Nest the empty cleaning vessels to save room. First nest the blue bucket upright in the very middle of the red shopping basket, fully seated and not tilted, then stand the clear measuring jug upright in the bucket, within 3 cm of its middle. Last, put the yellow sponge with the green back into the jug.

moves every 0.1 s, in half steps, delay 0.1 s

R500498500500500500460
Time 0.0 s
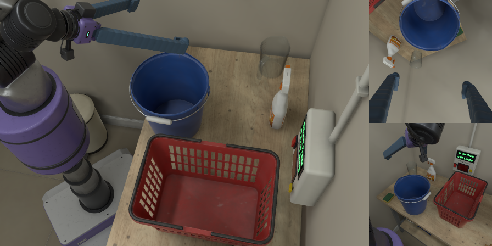C558 R469695458555560558432491573190e344563446

R494508495496492500460
R487522487490480497460
R484532478484474496460
R482536478482470496460
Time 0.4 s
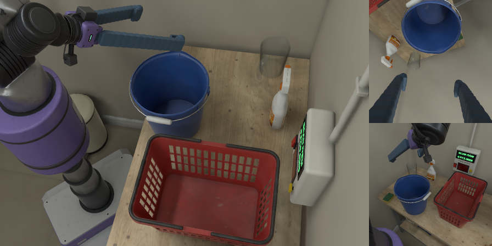C558 R466701455547564561422499562110e350563442

R478536482482468496460
R482536478482470498460
R482536478480470498468
R480536480480468496500
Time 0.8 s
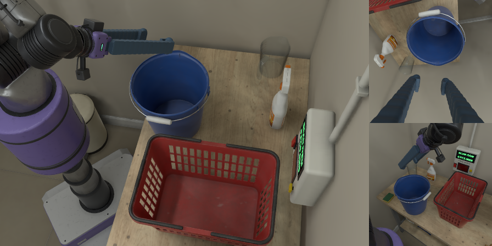C558 R462709450535571561409509541058e359564435

R478538478480468496500
R480538476482470496500
R480536480482470496500
R478536480480468496500
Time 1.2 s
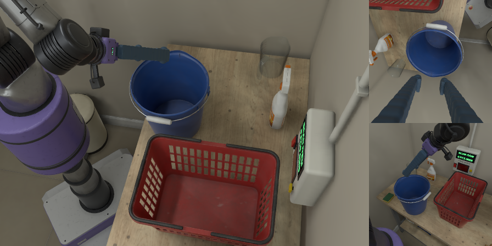C558 R458717446524577559403515520058e366565430

R482536478480470498500
R482538478480470498500
R480536478480470496500
R478536476480468496500
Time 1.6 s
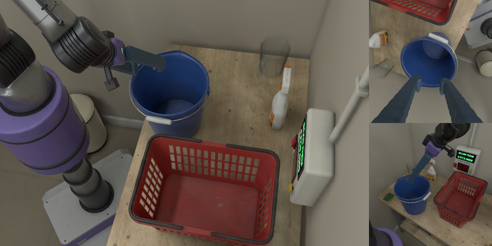C558 R454726440513585551402519491058e370566429

R478536478480468496500
R480538478480470496500
R480538478480470496500
R480536476480468496500
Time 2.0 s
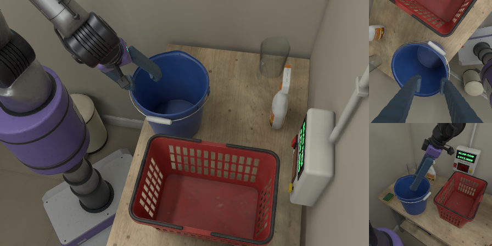C558 R450734436505591542407520469058e374566429

R480538478480468496500
R480544480480470496500
R481548488484476496500
R488552495488482497500
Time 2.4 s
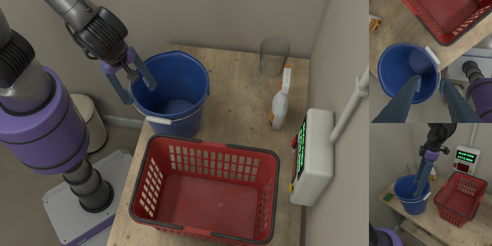C558 R446744432500595530417517447058e377567430

R492540499492490499500
R498516502
hold
R496496498500500498500
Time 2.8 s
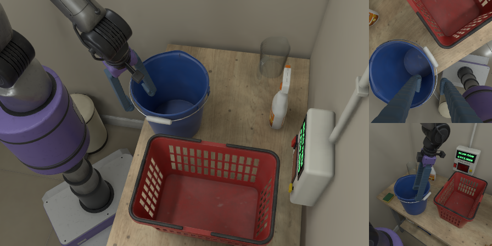C558 R445750432499596527420515443058e380567430

R498498498
hold
hold
hold
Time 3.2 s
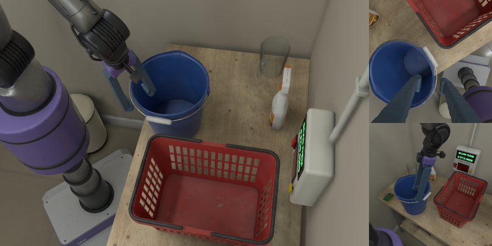C558 R445750432499596527420516443058e380567430

hold
R500496500
hold
hold
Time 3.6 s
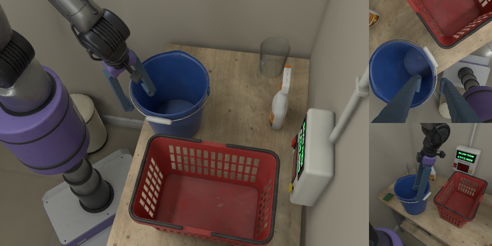C558 R445749432500596527420516443058e379567430

R498500500
R492520497
R486546499
R489568507
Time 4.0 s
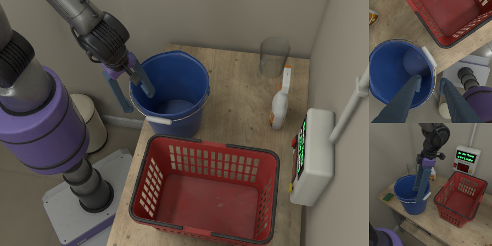C558 R444755432500596527420516443058e383568428

R494580517
R498576522
R498564518
R497548514
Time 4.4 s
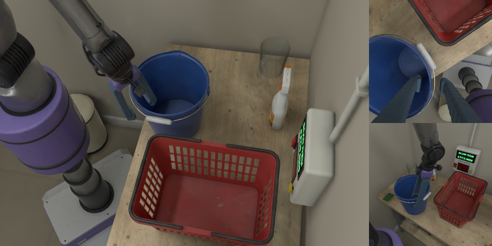C558 R443773436499596527420515442058e399574424

R497534510
R498518504
hold
hold
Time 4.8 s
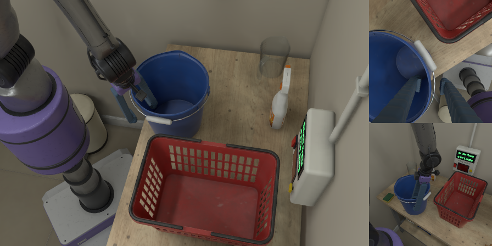C558 R443777437499596527420516443058e404576423

R500496500500500500460
R502498500500500500460
R500498500500500500460
R498498500500500500468
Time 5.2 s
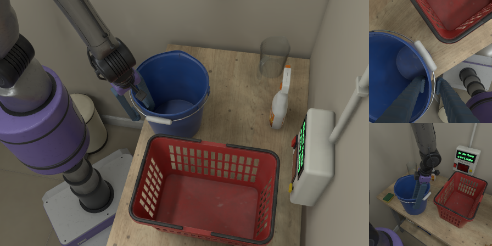C558 R443777437499596527420516443015e404576423

hold
hold
hold
hold
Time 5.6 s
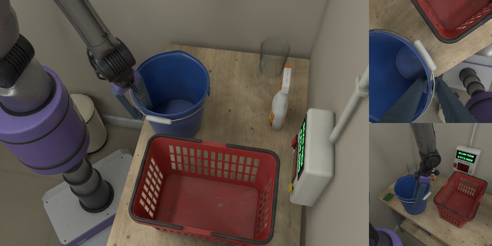C558 R443777437499596527420516442012e404576423

R500474500
R502446500
R502420498500502498500
R506402497502506496500
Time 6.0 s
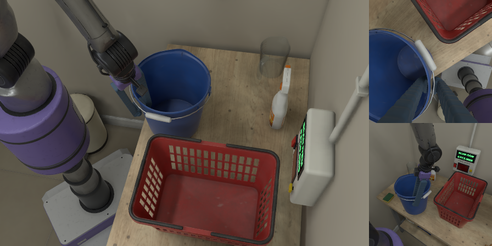C558 R444767437498597526419513443012e395572427

R513390491502514496500
R522388486503520494500
R528390485503524494500
R530392483502526496500
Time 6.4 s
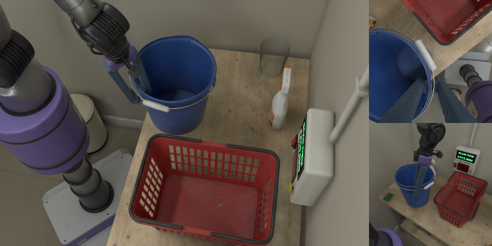C558 R447744435503596526412515455012e373566433

R534392482502526496500
R534394480502528496500
R533398473502530496500
R534402461501532494500
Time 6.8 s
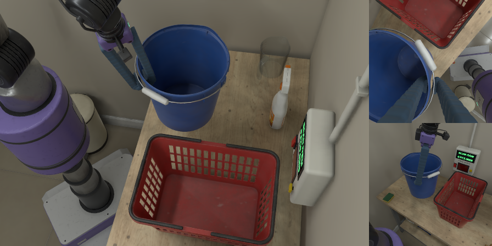C558 R455721430508596525404514475012e361564438

R534416445501534494500
R534430429500536496500
R533452415500536496500
R532472405498536496500
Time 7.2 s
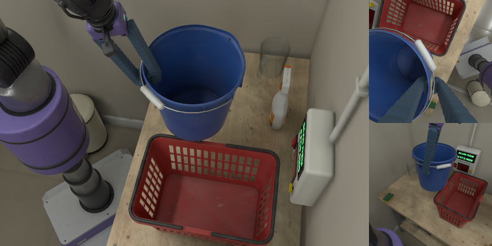C558 R462706415515596523401515503012e358564438

R527488398496536496500
R525500394494534497500
R523512394496532498500
R521520396496530498500
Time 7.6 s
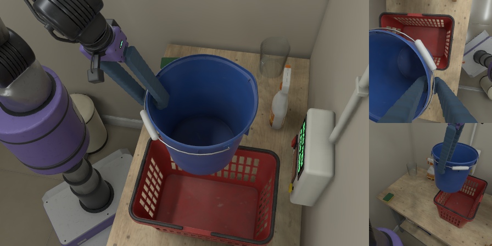C558 R467706392521596518406515529012e364564431

R516522405496526496500
R510520423494520497500
R507512456494510497500
hold
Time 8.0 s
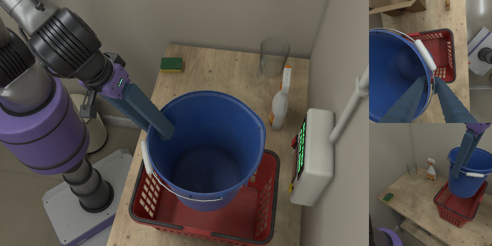C558 R470711376524596515411515543012e370566424

R500498500
hold
R500500500498500496500
R498518500496500496500
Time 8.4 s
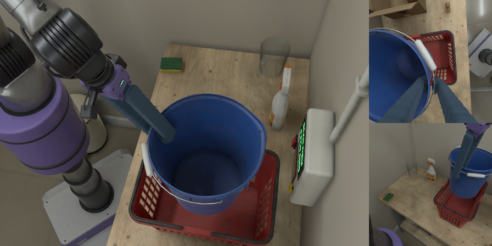C558 R470712376525596513411517543012e369566425

R496540502494500495500
R496562502494500495500
R494578501494500495500
R496588502
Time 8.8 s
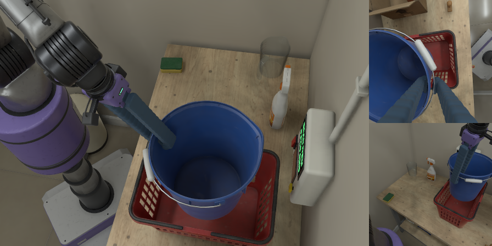C558 R470725376527596510412521542012e371566424

R496590502
R496592500498500500500
R498590498
R496588502
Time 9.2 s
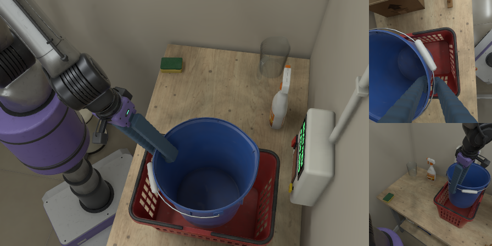C558 R470749377528596510412521542012e381570415

R498584500
R498570500
R496550500
R498522500
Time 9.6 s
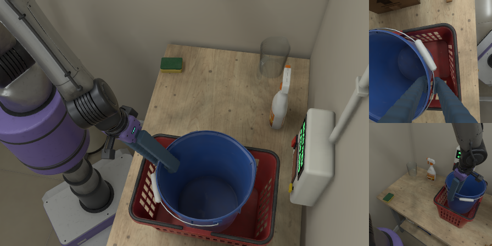C558 R469763376527596510412521542012e392575407

R498502500
hold
R500494500
hold
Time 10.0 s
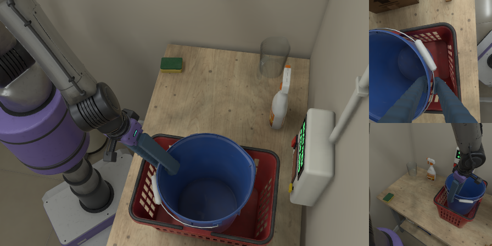C558 R469764376527596510412520542012e392575406

hold
R500494500496500496500
hold
R500492502
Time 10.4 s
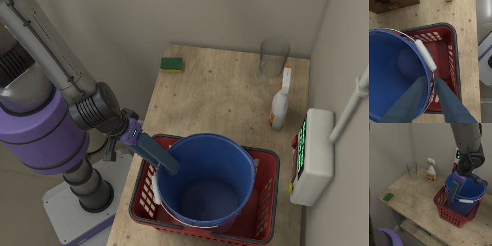C558 R469764377528596509412522542012e392575407

hold
hold
hold
R498510504
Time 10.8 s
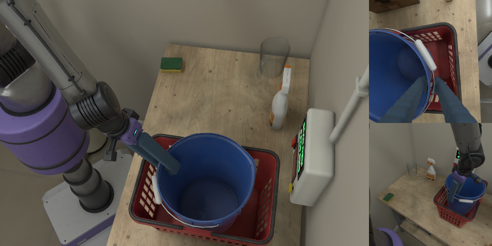C558 R470764377528596509412522542012e392575407

R499528506
R502534504
R500524500
R498510498
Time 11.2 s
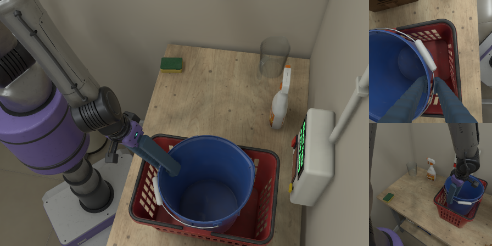C558 R470771378528596510412521542012e397578403

R498500498500500500532
hold
R500498502
hold
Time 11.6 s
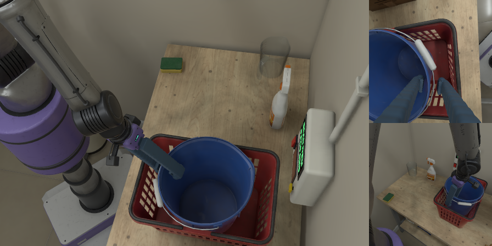C558 R470771377527596510412521542045e397578402

hold
R500498500
hold
hold
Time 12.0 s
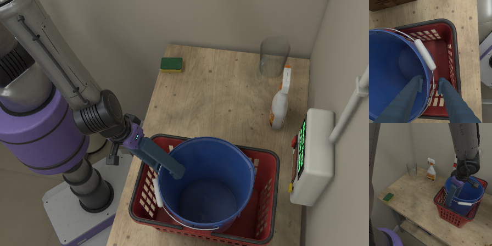C558 R470771377528596510412521542045e397578403

hold
R492470497
R485438494
R480412498498496500500
R485406506498492500500
